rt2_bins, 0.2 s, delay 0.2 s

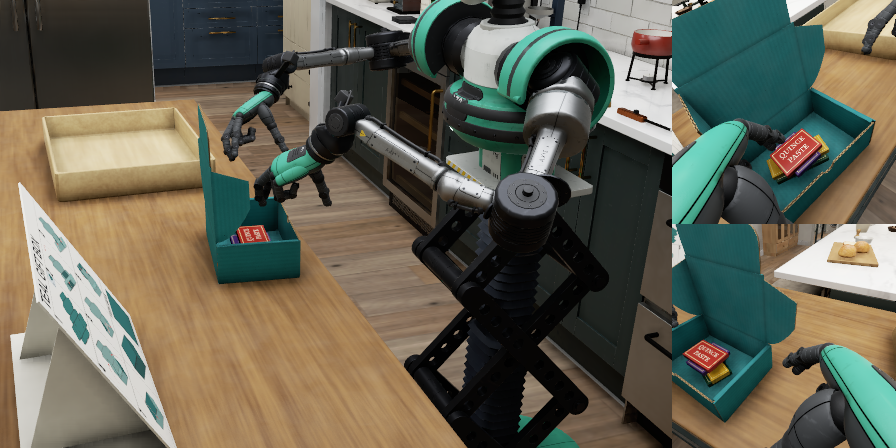R 461 -232 992, -9 57 -82, 98 18 1, 96, tips 15 -12 123, 24 106 124, 6 106 125, -10 40 66, -21 39 60. L 458 51 987, -16 -31 -94, -91 41 1, 96, tips 15 12 123, 24 -106 124, 7 -106 125, -10 -40 66, -22 -40 59. Base. Camera 845 1466 1552, -29 -88 -39, -95 30 2

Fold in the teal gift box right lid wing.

0 149 121 124 157 132 119 0 128 128 128 128 128 128 128 128 128 128 128 128 128 128 128 133 121 128 151 120 120 0 128 128 128 128 128 128 128 128 128 128 128 128 128 128 128 128 128 128
